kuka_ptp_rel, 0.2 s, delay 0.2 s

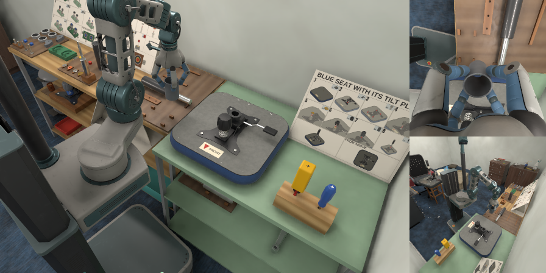R joints -27 12 1 126 0 53 48, 485 152 193, -1 0 -100, 85 -53 -1, 53, tips 0 -37 157, 36 0 157, 0 35 157, -35 0 157. Torso joints 585. Base. Camera -169 -617 921, 52 46 -72, 68 -73 2

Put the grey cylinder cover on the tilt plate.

PTP_REL {A1 5.83, A2 1.33, A3 1.87, A4 -3.46, A5 -0.45, A6 1.70, A7 -5.27}
GRIP(37.8)
